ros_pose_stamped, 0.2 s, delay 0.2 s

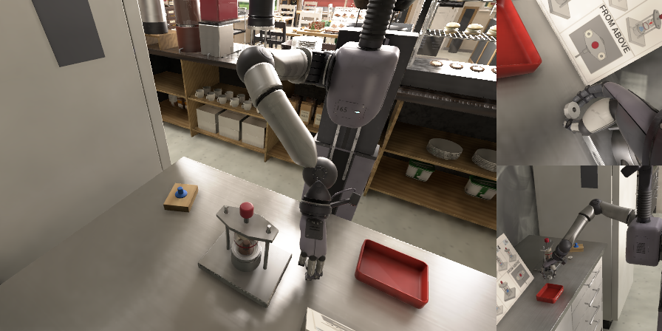R 548 47 16, 0 0 -100, 95 30 0, 33, tips 12 17 104, 20 63 105, 5 63 105, -8 34 53. Base. Camera 888 68 510, -71 -38 -59, -48 87 2
pose: {position: {x: 0.5476, y: 0.0471, z: 0.0163}, orientation: {x: -0.591, y: -0.806, z: 0.001, w: 0.001}}
gripper: {position: 0.0335}
thumb: {thumb_x: 0.0123, thumb_y: 0.0165, thumb_z: 0.1043}
index: {index_x: 0.0198, index_y: 0.0626, index_z: 0.1052}
middle: {middle_x: 0.0052, middle_y: 0.0626, middle_z: 0.1053}
ring: {ring_x: -0.0084, ring_y: 0.0338, ring_z: 0.0534}
base: {forward: 0.0000, left: 0.0000, turn_left: 0.000}

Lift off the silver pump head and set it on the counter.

pose: {position: {x: 0.5481, y: 0.0458, z: 0.0345}, orientation: {x: -0.591, y: -0.806, z: -0.003, w: 0.002}}
thumb: {thumb_x: 0.0125, thumb_y: 0.0163, thumb_z: 0.1043}
index: {index_x: 0.0198, index_y: 0.0632, index_z: 0.1051}
middle: {middle_x: 0.0052, middle_y: 0.0631, middle_z: 0.1053}
ring: {ring_x: -0.0084, ring_y: 0.0341, ring_z: 0.0551}
base: {forward: -0.0002, left: 0.0001, turn_left: 0.000}
